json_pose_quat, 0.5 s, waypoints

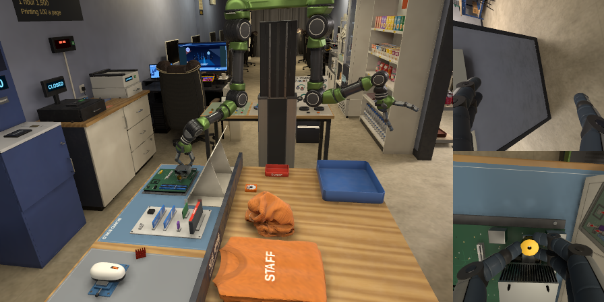R 374 -502 872, 0 1 -100, -15 99 1, 12, tips 0 -16 142, 12 14 145, -12 12 145. L 265 634 1123, 32 71 -62, -26 -56 -78, 126, tips 0 75 145, 12 -74 147, -12 -74 147. Base. Camera 1871 36 1624, -90 -18 -39, -17 98 -5
{"right": {"position": [0.374, -0.502, 0.872], "rotation": [0.001, 0.073, -0.997, -0.004], "gripper": 0.012, "thumb": [0.000, -0.016, 0.142], "index": [0.012, 0.014, 0.145], "middle": [-0.012, 0.012, 0.145]}, "left": {"position": [0.265, 0.634, 1.123], "rotation": [0.426, -0.880, 0.190, -0.092], "gripper": 0.126, "thumb": [0.000, 0.075, 0.145], "index": [0.012, -0.074, 0.147], "middle": [-0.012, -0.074, 0.147]}, "base": [0.000, 0.000, 0.000]}

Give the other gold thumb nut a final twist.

{"right": {"position": [0.372, -0.501, 0.873], "rotation": [0.001, -0.192, -0.981, 0.004], "gripper": 0.000, "thumb": [0.000, 0.018, 0.119], "index": [0.012, -0.016, 0.130], "middle": [-0.012, -0.019, 0.127]}, "left": {"position": [0.265, 0.635, 1.123]}}
